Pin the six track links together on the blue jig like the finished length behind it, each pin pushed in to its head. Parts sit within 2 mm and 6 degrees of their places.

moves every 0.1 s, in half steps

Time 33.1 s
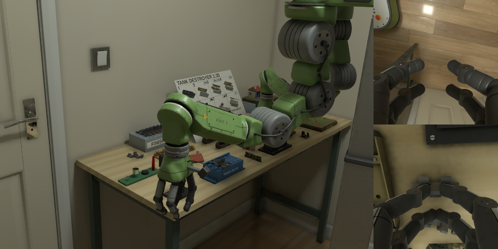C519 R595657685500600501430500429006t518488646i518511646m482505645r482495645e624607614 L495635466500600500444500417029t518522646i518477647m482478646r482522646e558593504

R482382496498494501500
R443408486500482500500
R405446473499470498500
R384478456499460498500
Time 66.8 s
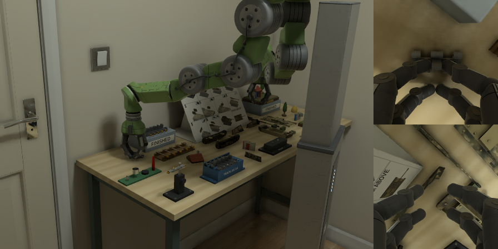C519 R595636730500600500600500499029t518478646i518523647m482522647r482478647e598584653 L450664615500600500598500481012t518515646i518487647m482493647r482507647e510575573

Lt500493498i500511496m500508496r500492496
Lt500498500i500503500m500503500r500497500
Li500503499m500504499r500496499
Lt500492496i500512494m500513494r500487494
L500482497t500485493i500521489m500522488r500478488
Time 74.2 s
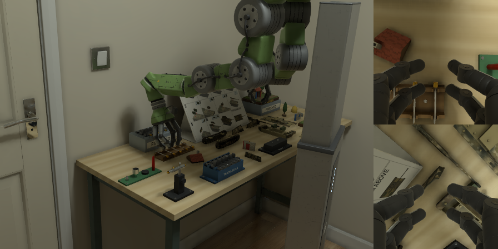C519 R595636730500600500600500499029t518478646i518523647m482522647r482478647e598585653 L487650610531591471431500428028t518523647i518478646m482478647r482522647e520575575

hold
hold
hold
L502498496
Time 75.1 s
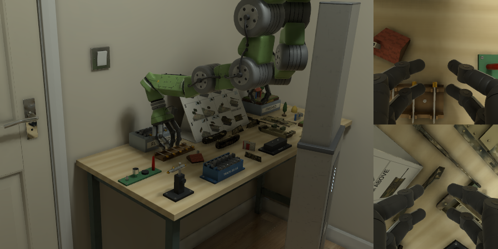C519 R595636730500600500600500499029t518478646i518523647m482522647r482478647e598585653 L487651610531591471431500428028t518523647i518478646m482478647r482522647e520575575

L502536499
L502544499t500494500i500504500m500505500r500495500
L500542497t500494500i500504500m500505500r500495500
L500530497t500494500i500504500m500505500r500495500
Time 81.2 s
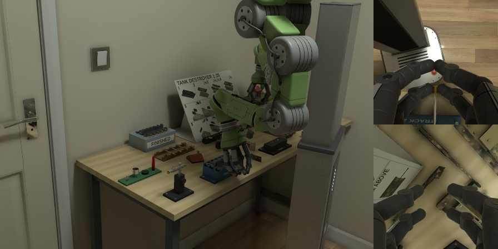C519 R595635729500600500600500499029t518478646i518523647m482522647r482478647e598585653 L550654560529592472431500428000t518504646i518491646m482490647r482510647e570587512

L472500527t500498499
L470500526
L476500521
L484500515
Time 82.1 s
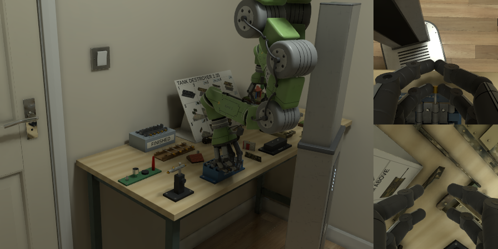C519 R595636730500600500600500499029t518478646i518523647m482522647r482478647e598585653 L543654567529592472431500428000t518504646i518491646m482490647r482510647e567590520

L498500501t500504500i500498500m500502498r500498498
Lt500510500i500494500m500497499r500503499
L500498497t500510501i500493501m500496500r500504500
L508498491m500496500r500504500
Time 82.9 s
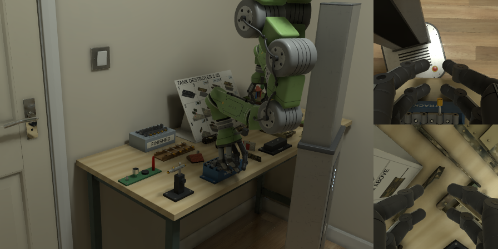C519 R595635729500600500600500499029t518478646i518523647m482522647r482478647e598585653 L548654565529592472431500428015t518516647i518484647m482485647r482515647e567588516

L507500512t500499500i500501500
L497500515
L490500513
L486500511
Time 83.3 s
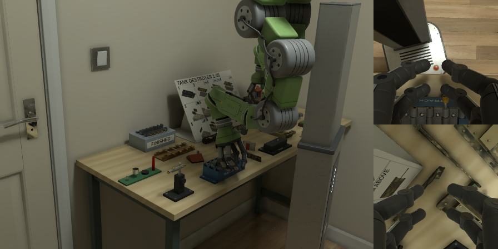C519 R595636730500600500600500499029t518478646i518523647m482522647r482478647e598585653 L547654569529592472431500428013t518515647i518485647m482485647r482515647e565589518

L487500510
L492500506
hold
hold
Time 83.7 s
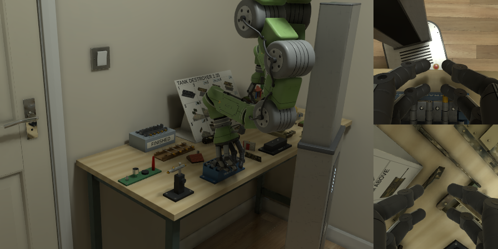C519 R595636730500600500600500499029t518478646i518523647m482522647r482478647e598585653 L545654570529592472431500428013t518515647i518485647m482485647r482515647e565589520

hold
L500500500
hold
hold
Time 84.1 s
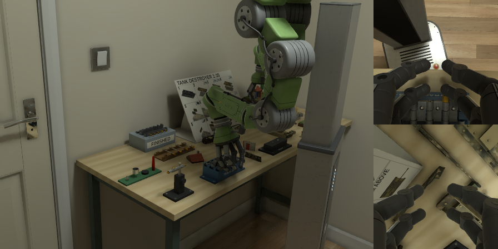C519 R595636730500600500600500499029t518478646i518523647m482522647r482478647e598585653 L545654570529592472431500428013t518515647i518485647m482485647r482515647e565589520

hold
hold
Lr500499499
hold
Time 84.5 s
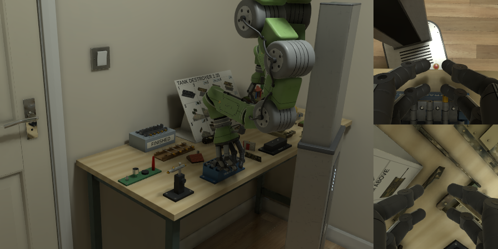C519 R595636730500600500600500499029t518478646i518523647m482522647r482478647e598585653 L545654570529592472431500428013t518515647i518485647m482485647r482514646e565589520

hold
L500496497r500501500
L505474494t500506500i500494500m500494500r500507500e502490493
L502454496t500508500i500493500m500492500r500510500e502480496
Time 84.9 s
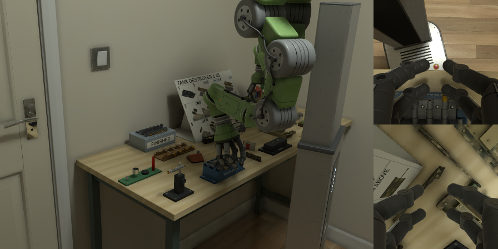C519 R595636730500600500600500499029t518478646i518523647m482522647r482478647e598585653 L546650569529592472431500428019t518518647i518483647m482483647r482518646e565589520

L470454526t500506500r500507500
L431468561m500497500r500503500
L407484583499500498500i500498500
L401494587
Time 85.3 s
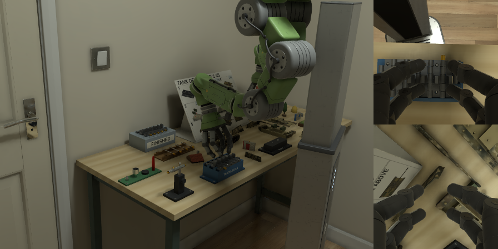C519 R595635729500600500600500499029t518478646i518523647m482522647r482478647e598584653 L531644583530591472431500428028t518522647i518478647m482478647r482523646e558585534

L401498587
L402498586498500501500
L404498585
L406500584
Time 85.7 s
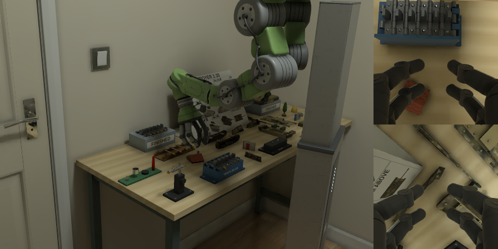C519 R595636730500600500600500499029t518478646i518523647m482522647r482478647e598584653 L511644601531590470431500428028t518522647i518478647m482478647r482523646e541583557

L412502576
L423506567501500502500
L439514552
L455520540
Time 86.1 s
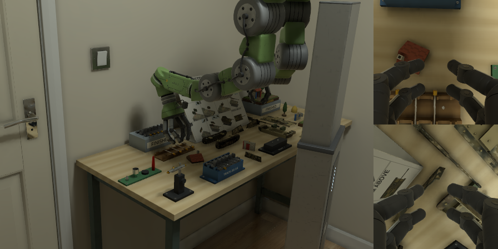C519 R595636730500600500600500499029t518478646i518523647m482522647r482478647e598584653 L496646615531590470431500428028t518522647i518478647m482478647r482523646e527582573

L476524521
L491524507
L499516498
hold
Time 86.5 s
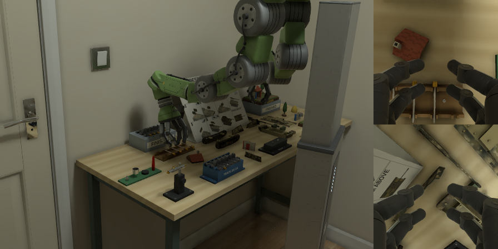C519 R595636730500600500600500499029t518478646i518523647m482522647r482478647e598584653 L493650617530591470431499428028t518522647i518478647m482478647r482523646e523584577

hold
hold
L502518499t500497500i500503500m500503500r500498500
L502538499502500499500t500494500i500506500m500505500r500496500
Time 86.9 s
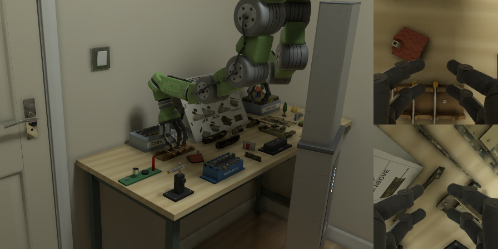C519 R595636730500600500600500499029t518478646i518523647m482522647r482478647e598584653 L493653617530591470431500428025t518520647i518479647m482479647r482522646e524585577

L502546496m500505500
L500542497t500494500i500506500m500505500r500496501
L500530497t500494500i500506500m500505500r500496501
L500518497t500494500i500506500m500505500r500495500
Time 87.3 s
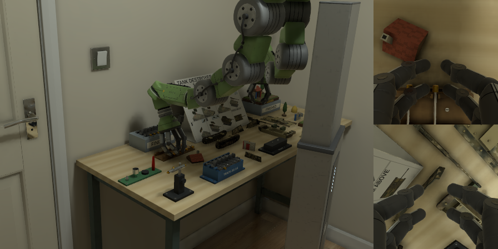C519 R595636730500600500600500499029t518478646i518523647m482522647r482478647e598584653 L493661617531590471431500428010t518512647i518486647m482486647r482517647e523588578

Lt500494500i500506500m500505500r500494500
Lt500495500i500506500m500505500r500494500
L502498499t500494500i500506500m500505500r500494500
Lt500496500i500505500m500506500r500494500
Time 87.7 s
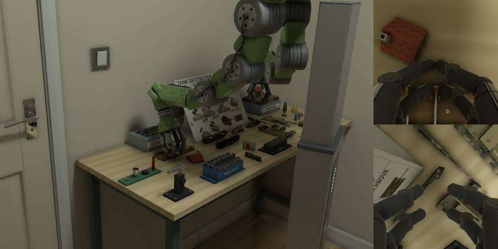C519 R595636730500600500600500499029t518478646i518523647m482522647r482478647e598584653 L493661617531591471431500428000t518506647i518492647m482490647r482512648e523588577

Lt500498499i500503499m500503499r500496499
Lt500497498i500506497m500506497r500493497
hold
Lr500494497
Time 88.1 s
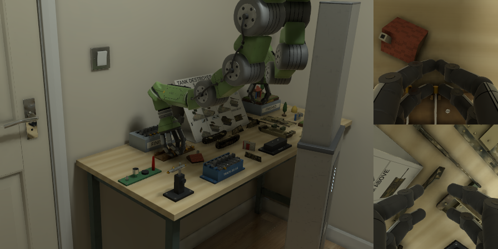C519 R595636730500600500600500499029t518478646i518523647m482522647r482478647e598584653 L493662617531591471431500428000t518506647i518493647m482490647r482511647e523588577

hold
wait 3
L500498497
hold
Lt500497498
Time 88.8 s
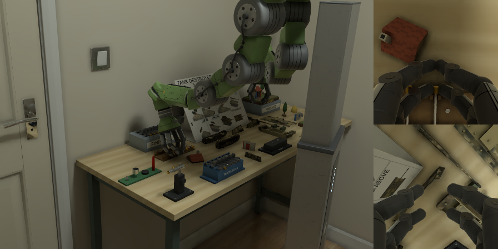C519 R595636730500600500600500499029t518478646i518523647m482522647r482478647e598584653 L493661617531591471431500428000t518506646i518493647m482490647r482511647e523588577

hold
Li500504498
L502494496
L502470496t500497499
L507444492i500504498
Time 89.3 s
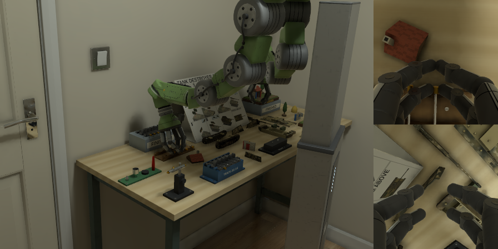C519 R595636730500600500600500499029t518478646i518523647m482522647r482478647e598584653 L493657617530591471431500428000t518506646i518493647m482490647r482511647e523588577

L529426472t500498499
L556424449500500500500
L580446430
L594474416
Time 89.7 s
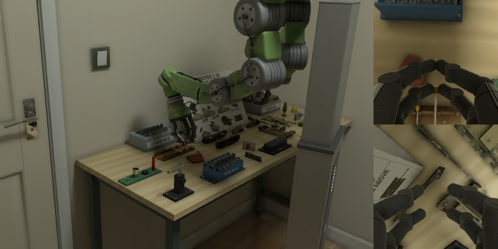C519 R595636730500600500600500499029t518478646i518523647m482522647r482478647e598584653 L506644606529591472431500428000t518506646i518493646m482490647r482511647e534584565

L601492411499500498500
L599498413
L599502413499500498500
L599502413
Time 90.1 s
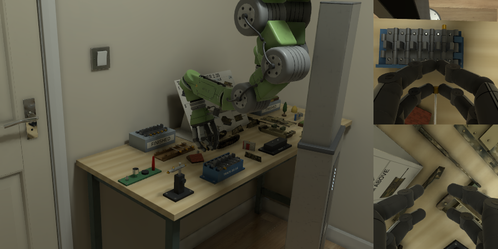C519 R595636730500600500600500499029t518478646i518523647m482522647r482478647e598584653 L527644588529592473431500428000t518506646i518493646m482490647r482511647e551583545

L601502411500500500500
L601502411
L599502413
L591504419
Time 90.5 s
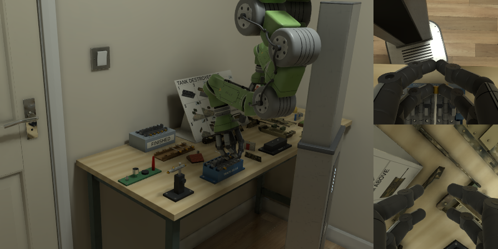C519 R595636730500600500600500499029t518478646i518523647m482522647r482478647e598584653 L547644570528592473431500428000t518506646i518493646m482490647r482511647e564579521

L579514429
L566522441
L542536462
L516544482502500499500
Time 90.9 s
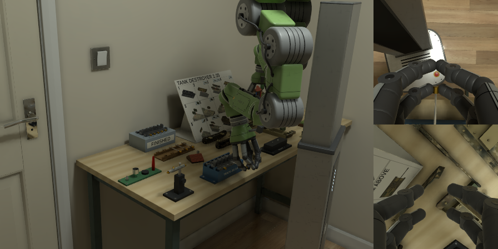C519 R595635729500600500600500499029t518478646i518523647m482522647r482478647e598584653 L559650560528592473431500428000t518506646i518493646m482490647r482511647e565581505

L500534500
L492520506
hold
L498502501
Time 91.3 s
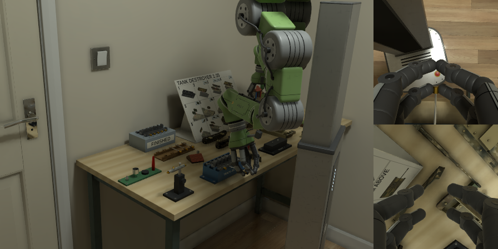C519 R595636730500600500600500499029t518478646i518523647m482522647r482478647e598584653 L558654561529592473431501428000t518506646i518493646m482490647r482511647e565583506

hold
hold
L497502500
L495506504
L495504504
